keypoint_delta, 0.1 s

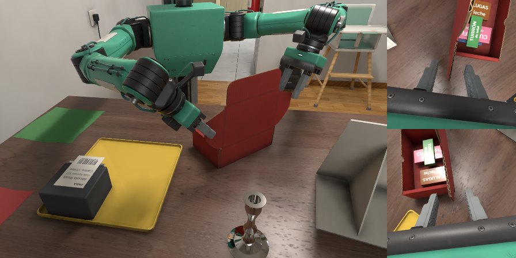R 19 340 534, 55 76 35, 53 1 -85, 45. L 278 318 697, -35 91 -21, -53 -1 85, 44. Base. Camera 504, -1 54 84, 100 2 0

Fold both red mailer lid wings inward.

R511515508503500496498499504 L493519497499501498499501499 B500500500
